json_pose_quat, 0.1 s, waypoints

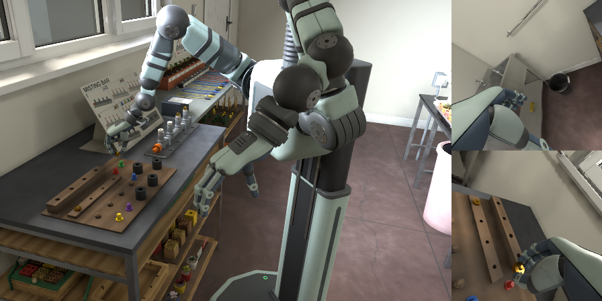R 478 -350 118, 2 0 -100, 97 -25 2, 13, tips 12 27 104, 20 54 105, 5 52 104, -8 36 47. L 408 353 344, 0 0 -100, -100 0 0, 81, tips 13 10 103, 18 -89 104, 3 -89 105, -11 -90 102. Base. Camera 631 789 662, -40 -81 -43, -91 42 5
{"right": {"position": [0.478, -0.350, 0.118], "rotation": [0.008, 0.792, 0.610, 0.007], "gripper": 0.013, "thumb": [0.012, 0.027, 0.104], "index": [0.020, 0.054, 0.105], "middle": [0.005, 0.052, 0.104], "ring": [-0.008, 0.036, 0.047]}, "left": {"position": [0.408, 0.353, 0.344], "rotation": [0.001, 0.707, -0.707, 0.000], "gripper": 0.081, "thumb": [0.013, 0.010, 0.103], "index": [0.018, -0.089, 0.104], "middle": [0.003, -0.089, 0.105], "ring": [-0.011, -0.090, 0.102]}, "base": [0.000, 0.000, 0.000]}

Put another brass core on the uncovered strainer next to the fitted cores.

{"right": {"position": [0.442, -0.386, 0.130], "rotation": [0.007, 0.795, 0.607, 0.006], "gripper": 0.001, "thumb": [0.015, 0.037, 0.101], "index": [0.019, 0.048, 0.104], "middle": [0.005, 0.050, 0.103], "ring": [-0.008, 0.035, 0.048]}, "left": {"rotation": [0.000, 0.707, -0.707, 0.000]}, "base": [0.000, 0.000, 0.001]}
